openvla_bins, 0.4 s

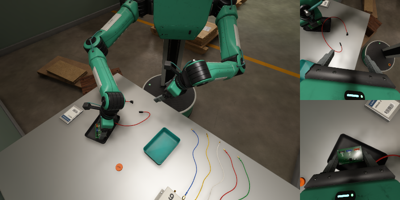R -235 139 743, -43 65 63, -24 -75 62, 79. L 58 -37 702, -52 26 81, 51 -67 54, 100. Camera 683, -1 -63 -78

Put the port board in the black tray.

128 128 128 128 128 128 208 128 128 128 128 128 128 231
